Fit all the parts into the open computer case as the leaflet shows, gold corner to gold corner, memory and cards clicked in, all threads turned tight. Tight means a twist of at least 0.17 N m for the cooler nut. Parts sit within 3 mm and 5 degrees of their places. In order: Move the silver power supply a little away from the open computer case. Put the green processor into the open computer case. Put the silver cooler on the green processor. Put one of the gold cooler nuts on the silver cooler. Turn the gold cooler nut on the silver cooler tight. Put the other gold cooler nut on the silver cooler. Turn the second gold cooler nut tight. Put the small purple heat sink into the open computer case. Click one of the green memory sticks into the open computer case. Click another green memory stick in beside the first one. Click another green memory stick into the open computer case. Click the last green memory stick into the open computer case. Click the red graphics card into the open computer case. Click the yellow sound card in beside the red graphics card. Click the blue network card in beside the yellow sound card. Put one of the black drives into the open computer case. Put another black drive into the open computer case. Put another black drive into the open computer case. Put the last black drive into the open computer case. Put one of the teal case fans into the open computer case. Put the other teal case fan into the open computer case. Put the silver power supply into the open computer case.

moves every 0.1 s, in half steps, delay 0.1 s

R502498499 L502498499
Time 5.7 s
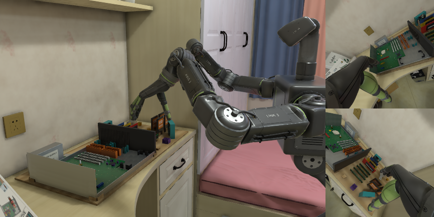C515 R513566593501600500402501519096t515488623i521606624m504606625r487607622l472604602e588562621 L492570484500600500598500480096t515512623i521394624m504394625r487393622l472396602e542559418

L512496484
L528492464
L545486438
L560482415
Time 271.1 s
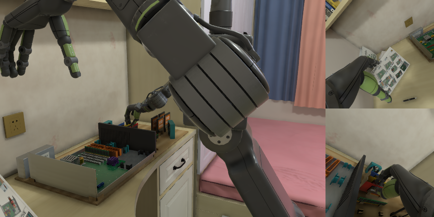C515 R464611585467592522424460552008t515535624i524558626m506558626r490540566l479539559e551530592 L451518374500600500596500472096t515512623i521394624m504394625r487393622l472396602e516518328

R527544532502472505500
R516528518501484503500
R506512507
R501504503
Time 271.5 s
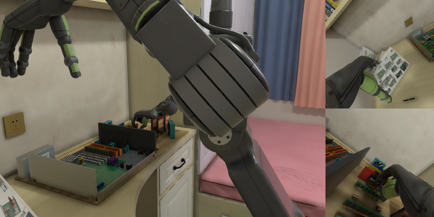C515 R469618589462591518418458540008t515535624i524558626m506558626r490540566l479539559e556531591 L451518374500600500596500472096t515512623i521394624m504394625r487393622l472396602e517518328

hold
hold
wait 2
R498498499
hold
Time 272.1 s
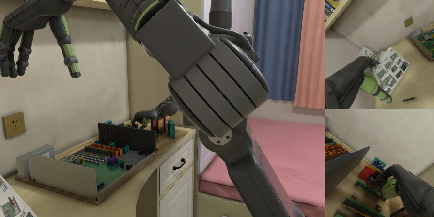C515 R468619589462591518419458540008t515535624i524558626m506558626r490540566l479539559e556532591 L451518374500600500596500472096t515512623i521394624m504394625r487393622l472396602e517518328

hold
hold
R500514500
R502528501
R502532501
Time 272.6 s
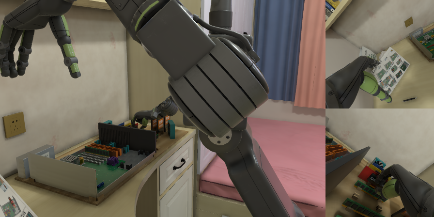C515 R468621589462591518419458540008t515535624i524558626m506558626r490540566l479539559e554533591 L451518374500600500596500472096t515512623i521394624m504394625r487393622l472396602e517518328

R500526500497500501500
R501518498
R502510501500500500500
R500504500
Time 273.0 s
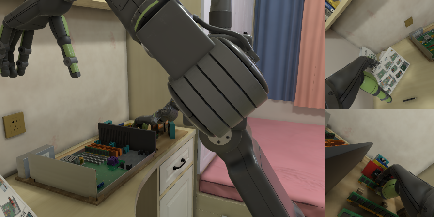C515 R468626589462591517419458541008t515535624i524558626m506558626r490540566l479539559e552535591 L451518374500600500596500472096t515512623i521394624m504394625r487393622l472396602e517518328

hold
hold
hold
Rt500505500i500494500m500494500
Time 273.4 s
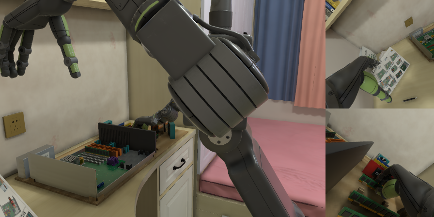C515 R468626589462591518419458541008t515535624i524558626m506558626r490540566l479539559e551536591 L451518374500600500596500472096t515512623i521394624m504394625r487393622l472396602e517518328

hold
Rt500505500i499494500m500494500
Rt501504499i499498499m500498499
Rt501508497i499496498m500497498r500500499l500501499
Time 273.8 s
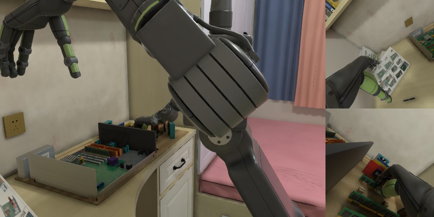C515 R468626589462591518419458541003t515537625i524554626m506554627r490540566l479539559e552535591 L451518374500600500596500472096t515512623i521394624m504394625r487393622l472396602e517518328

Rt502513495i499495497m499495496r500500497l501500497
Rl501501497
Rt501512496i498494498r500500497
R500486500r500500497l501501498
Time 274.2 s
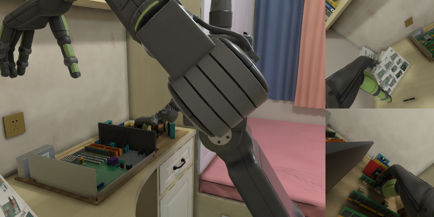C515 R468627589462591517419458541001t515538624i524554625m506554625r490540563l479539556e552536591 L451518374500600500596500472096t515512623i521394624m504394625r487393622l472396602e517518328

R500470500l500500498
R499452497500498500500r500500497l500500498
R496438494501494498500
R491420487499488497500i499495498r499500497l500501498
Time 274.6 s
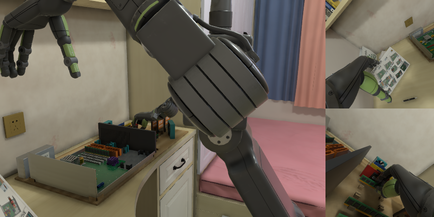C515 R468619589462591517418458540001t514538624i524554626m506554625r491540560l479540554e555533591 L451518374500600500596500472096t515512623i521394624m504394625r487393622l472396602e517518328

R482396477498480495500
R474400464499470493500
R466426454500462491500m500496498r500501498l500501498
R461448451500458489500
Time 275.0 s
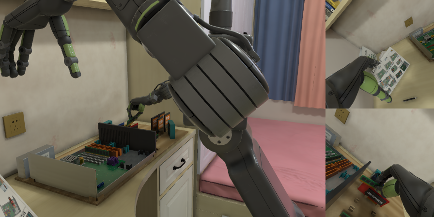C515 R463599582464593510411463524001t514538624i524554625m506554625r490540558l478541552e565526591 L451517374500600500596500472096t515512623i521394624m504394625r487393622l472396602e517518328

R459462451500456489500
R458480448502454490500r500502499
R457492441502452490500
R460496447502458490500
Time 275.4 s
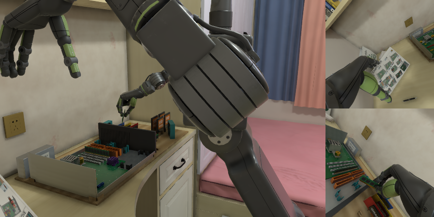C515 R453593568471596498405471488001t514538624i524553625m506554625r490543556l478542551e556523592 L451518374500600500596500472096t515512623i521394624m504394625r487393622l472396602e517518328

R470498464502470495500e426436495
R484502477502480496500e432436491
R488500483502484495500e450454490
R486502483504484495500e466490493
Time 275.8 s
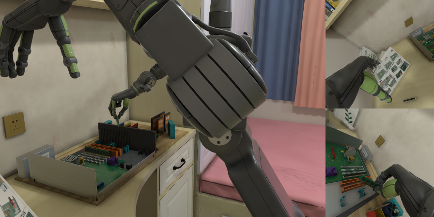C515 R448593562475597494408475470001t514538624i524553625m506554625r490543556l478542551e542511591 L450517374500600500596500472096t515512623i521394624m504394625r487393622l472396602e517517328

R487506481502484496500e481518498 Le496504500
R486504478501484498500
R488504477502482496500
R486500478502482496500
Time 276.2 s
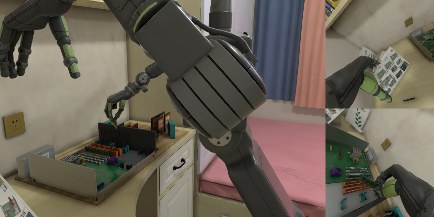C515 R445594558478597493411477460001t514538624i524553625m506554625r490543556l478542551e539515590 L450518374500600500596500472096t515512623i521394624m504394625r487393622l472396602e516518328

R472518461504468495500
R449540433509446491500
R437558417511434490500
R436566414512434492500e372558438
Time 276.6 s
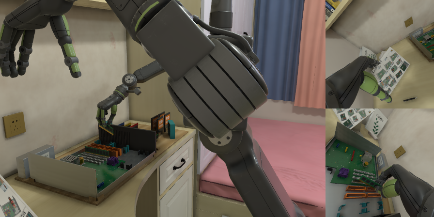C515 R435602545488599493431486429001t514538624i524553625m506554625r490543556l478542551e521528585 L451518374500600500596500472096t515512623i521394624m504394625r487393622l472396602e516518328

R451566429511446496500
R469562453509464500500
R487552476506480501500
R498536495
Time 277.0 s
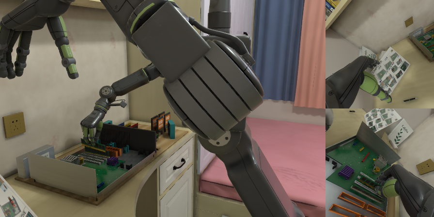C515 R426617533492600496456493411001t514538624i524553625m506554625r490543556l478542551e504538573 L450518373500600500596500472096t515512623i521394624m504394625r487393622l472396602e516518328

R503520503
R501506503
hold
hold
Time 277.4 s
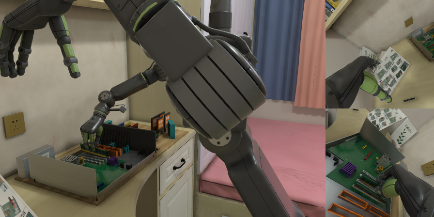C515 R426619533492600496456493410001t514538624i524553625m506554625r490543556l478542551e504541572 L450518374500600500596500472096t515512623i521394624m504394625r487393622l472396602e516518328

hold
hold
hold
R505496504
Rm500497499
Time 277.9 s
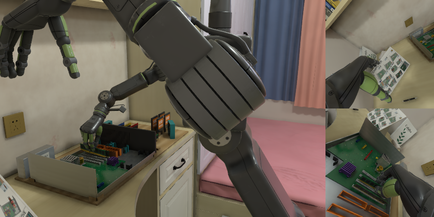C515 R426619533492600496456493411001t514538624i524553625m506554625r490543556l478542551e504540573 L450518374500600500596500472096t515512623i521394624m504394625r487393622l472396602e516518328

hold
hold
R503504497499504497500
R505508498499506497500
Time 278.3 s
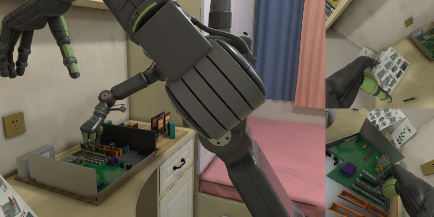C515 R427619534492600496456493411001t514538624i524553625m506555625r490543556l478542551e504540573 L450518374500600500596500472096t515512623i521394624m504394625r487393622l472396602e516518328

R504508500
R502506501
R503506499
R502506501
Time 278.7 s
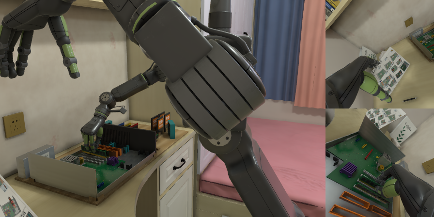C515 R427621533493600496453493412001t514538624i524553625m506555625r490543556l478542551e504541572 L450518374500600500596500472096t515512623i521394624m504394625r487393622l472396602e516518328

R501506503497502497500
R501504503496502494500t501512496
R501502503496500494500
R501502503496498494500
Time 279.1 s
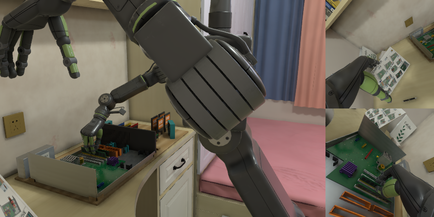C515 R427623533496600494452493412001t514538624i524554625m506555625r490543556l478542551e503543571 L450518374500600500596500472096t515512623i521394624m504394625r487393622l472396602e516518328

R501502503
R503500503
hold
R503500503
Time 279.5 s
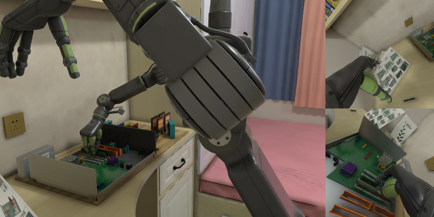C515 R427623534498600493453493412001t514539624i524554625m506555625r490543556l478542551e502544570 L450518373500600500596500472096t515512623i521394624m504394625r487393622l472396602e516518328

hold
hold
Rt502517493i499493497m499493497r500500501l500500501
Rt505534482i496484493m499485492r500499502l501500502
R506506507501500498500t509549464i493475486m498476485
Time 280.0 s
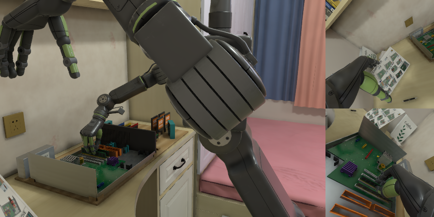C515 R427623534498600493453493412000t514539624i524554625m506554625r490543556l478542551e502544570 L450518373500600500596500472096t515512623i521394624m504394625r487393622l472396602e516518328

R508512510t510551459i493472483m498474482r499500500l501500500
R508520510503500499500i494471483m499473482l500500499
R511528509503500497500r500501498e493508492
R511534509t510549461
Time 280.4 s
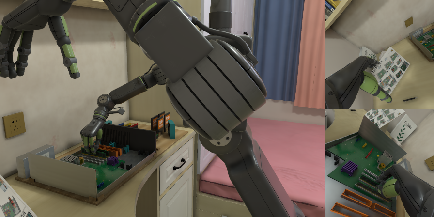C515 R427624534498600493453493412000t514542623i524554625m506555625r489542557l478542552e502544570 L451518373500600500596500472096t515512623i521394624m504394625r487393622l472396602e516518328

R510540511502498495500m498472480
R511540509
R508540506
R509538504
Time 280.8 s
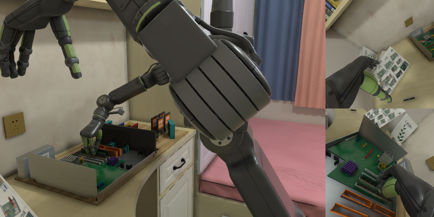C515 R427624534499600493453493412000t514542622i524554625m506555625r490543556l478542551e501545568 L451518373500600500596500472096t515512623i521394624m504394625r487393622l472396602e516518328

hold
hold
R513536510
R512532512
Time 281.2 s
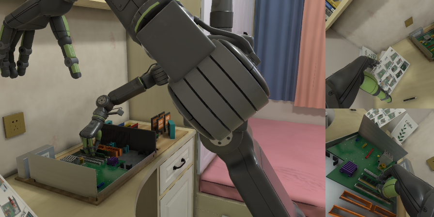C515 R426625533499600493453493412000t514544621i524556626m506556625r490543556l478542551e500545568 L451518373500600500596500472096t515512623i521394624m504394625r487393622l472396602e516518328

R515518516503500499500
R513504519502500501500t510545463i492468481
R512498517500500500500
R508496510
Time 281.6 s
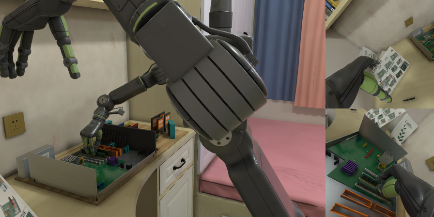C515 R427624534499600493453493412000t515544622i524556626m506556625r490543556l478542551e502544570 L450518373500600500596500472096t515512623i521394624m504394625r487393622l472396602e516518328

R507496508
hold
R507502508
R507508508
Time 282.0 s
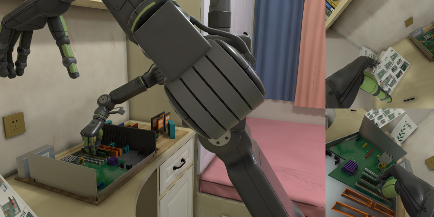C515 R427624535498600493453493412000t515543622i524555626m506556625r490543556l478542551e503544570 L450518373500600500596500472096t515512623i521394624m504394625r487393622l472396602e516518328

R509516509503500497500t510547462i492469482m498471481
R511524509
R512532512
R512536512504498495500
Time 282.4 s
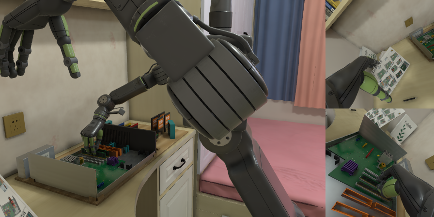C515 R427624535498600493453493412000t515543622i524555626m506556625r490543556l478542551e502545570 L451518373500600500596500472096t515512623i521394624m504394625r487393622l472396602e516518328

R512538508
R509538504
hold
hold
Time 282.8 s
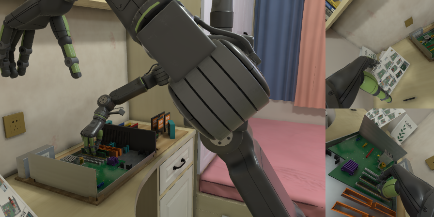C515 R427625535498600493453493412000t515543622i524555626m506556625r490543556l478542551e502545569 L451518373500600500596500472096t515512623i521394624m504394625r487393622l472396602e516518328

hold
R506524501502500496500
R503512497e495494498
R502500495501500498500
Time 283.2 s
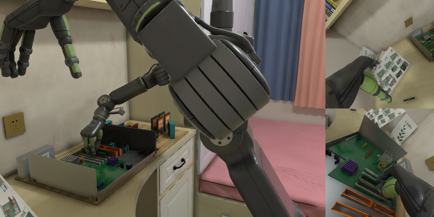C515 R427624534499600493453493412000t515543622i524555626m506556625r490543556l478542551e501544569 L451518373500600500596500472096t515512623i521394624m504394625r487393622l472396602e516518328

R501490494500500500500
hold
R502490496
hold
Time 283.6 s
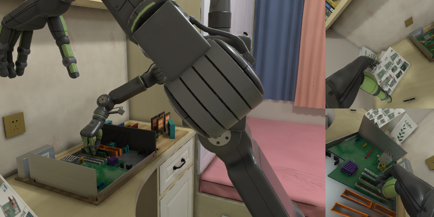C515 R427624534499600493453493412000t515542622i524554626m506555625r490543556l478542551e502543570 L450518374501600500596500472096t515512623i521394624m504394625r487393622l472396602e516518328

hold
Rt507541474i494477488m498478487
Rt502515494i498492497m500492496
Rt500499500i500501500m500501500
Rt500498500i500503500m499503500
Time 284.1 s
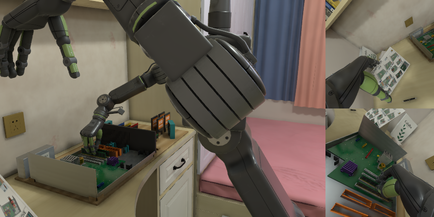C515 R427624534499600493453493412000t514540623i524555626m507555625r490543556l478542551e502543570 L450518374500600500596500472096t515512623i521394624m504394625r487393622l472396602e517518328

R502492496t500499499i500503500
hold
R502492501t501501499
R502466501
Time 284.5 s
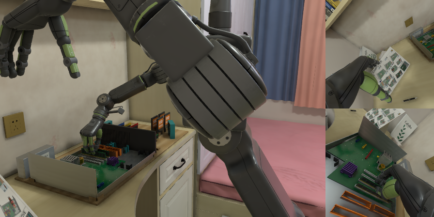C515 R427623533499600493453493412006t514537623i524558626m506558625r490543556l478542551e502543570 L450518373500600500596500472096t515512623i521394624m504394625r487393622l472396602e517518328

R507440508499506502500t501502499
R536434536502528501500i500501500r500499501l500499501
R567440561502552501500t500499501r500497503l500499504e593422575
R580446571500562500500t500497502r500498506l500499503e602414566 Le502496501
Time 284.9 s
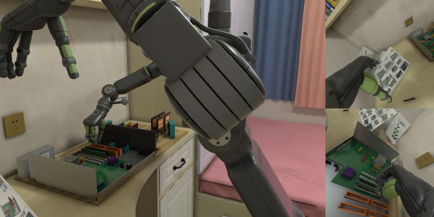C515 R432611539498600495440494420004t515539622i524558626m506558625r490542557l478541552e508535577 L450518373501600500596500472096t515512623i521394624m504394625r487393622l472396602e516518328

R581450569500562500500l501499506e597412548 Le499498502
R573458562500556500500m501500500r500500503e583416529
R561466550498548499500i500499499r500500502l501499504e565438516
R554476542498540499500r500500502l500500502e564466514 Le495504502
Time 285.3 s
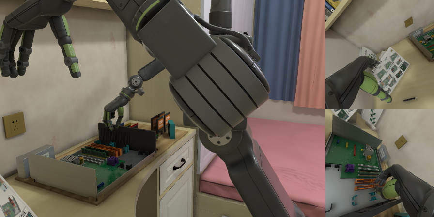C515 R448601553494600496412493454007t514536624i524559626m506558625r490540562l479540558e529516588 L451518374500600500596500472096t515512623i521394624m504394625r487393622l472396602e517518328

R549480542498538499500r500500502l500500501e577500515
R556492547499544497500r500500502l500500501e594540516
R567504561501556498500r500500502e611558513
R577522572502562501500e606556500 Le498502499
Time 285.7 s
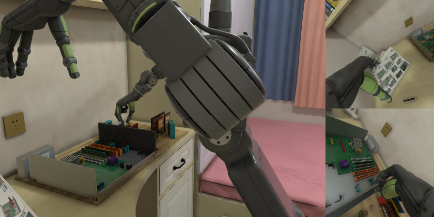C515 R462599565494600498401494491007t514536624i524558625m507558625r490540565l479539560e553519592 L450518374500600500596500472096t515512623i521394624m504394625r487393622l472396602e516518328

R577548572502562501500
R571568565502560501500
R557570554502550501500
R541560540500536500500
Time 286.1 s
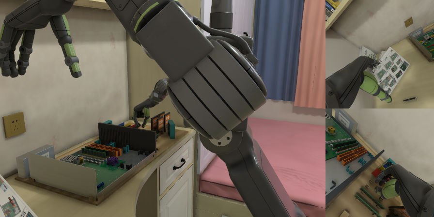C515 R476610578493600501405493530007t514536624i524558625m507558625r490540566l479539560e565525591 L451517374500600500596500472096t515512623i521394624m504394625r487393622l472396602e516518328

R524544524500522500500
R512528512500512500500
R505512504
hold
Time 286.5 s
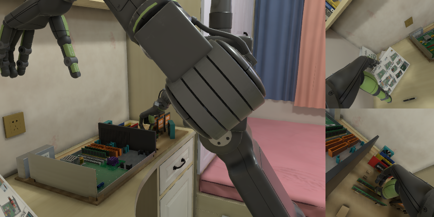C515 R481619583493600502411493544007t514536624i524558625m507558625r490540566l479539560e564526591 L451518374500600500596500472096t515512623i521394624m504394625r487393622l472396602e516518328

hold
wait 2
R498500499
R496500498
hold
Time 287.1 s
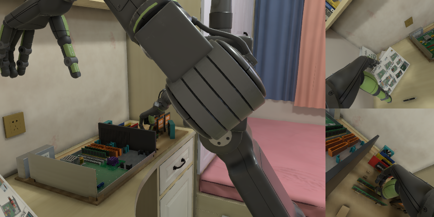C515 R481619583493600502410493544007t514536624i524558625m507558625r490540566l479539560e564526591 L451518374500600500596500472096t515512623i521394624m504394625r487393622l472396602e516518328

hold
R501502498
R503518499
R504536500
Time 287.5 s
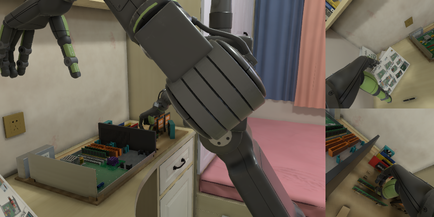C515 R481621583493600502410493544007t514536624i524558625m507558625r490540566l479539560e562527591 L451518374500600500596500472096t515512623i521394624m504394625r487393622l472396602e516518328

R502534501
R500522500500502500500
R502510501
hold
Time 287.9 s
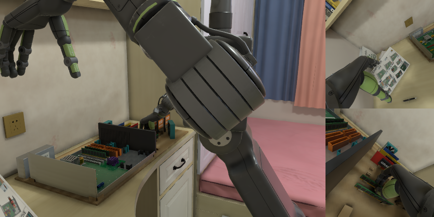C515 R481626583494600502411493545007t514536624i524558625m507558625r490540566l479539560e559528592 L451518374500600500596500472096t515512623i521394624m504394625r487393622l472396602e516518328

hold
Rt501504500i500496500m500495500
hold
Rt500504500m500495500
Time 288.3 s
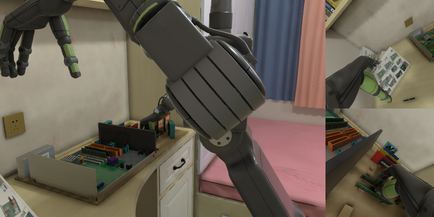C515 R481626583494600502411493545004t515537624i524556625m507556625r490540566l479539560e559528592 L451518374500600500596500472096t515512623i521394624m504394625r487393622l472396602e516518328

Rt500501500i499500500m499499499
Rt501505498i499498499m499497498r500500499l500500499
Rt501510496i499496498m499495497r500500497l500500497
Rt501511496i499495498m500494497l501500497
R500498500r500500497
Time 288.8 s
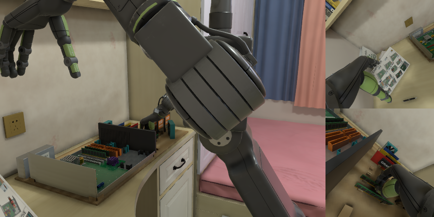C515 R481626583494600502411493545001t515539624i524555625m506555625r490540563l479539557e559528592 L451518374500600500596500472096t515512623i521394624m504394625r487393622l472396602e516518328

R500494500r500500497l501501498
R500478500l501500498
R500460500r500500497l500500498
R497440497500496500500r500500497l500500498
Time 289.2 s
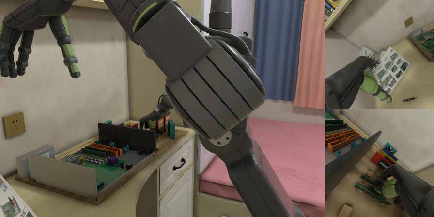C515 R481623583494600502411493545001t515539624i524555625m507555625r490540561l479540555e560528592 L451518374500600500596500472096t515512623i521394624m504394625r487393622l472396602e516518328

R493420490500492500500
R483396484501486498500r500501498l500501498
R471382472501476498500
R450398451501458498500
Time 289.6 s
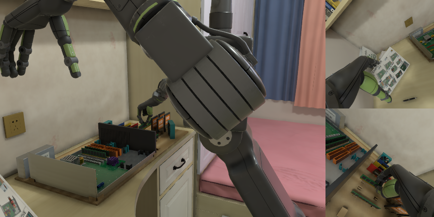C515 R478604580494600502407493537001t515539624i524555625m507555625r490541558l479540553e570525590 L451517374500600500596500472096t515512623i521394624m504394625r487393622l472396602e516518328

R428426432503442499500r499501499l500501499
R410462418503430499500
R404490411503424499500
R406510411502424501500r500501499l500501499
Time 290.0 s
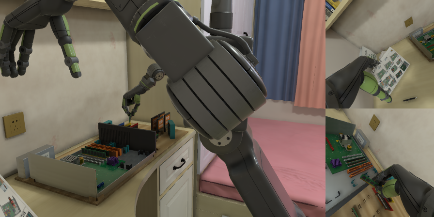C515 R459590562494600501401494484001t515539624i524555625m507555625r490542557l478541552e554522592 L451518374500600500596500472096t515512623i521394624m504394625r487393622l472396602e516518328

R413520417501428503500
R417534421503432503500
R420548424504434502500e383544467
R422558425502436501500
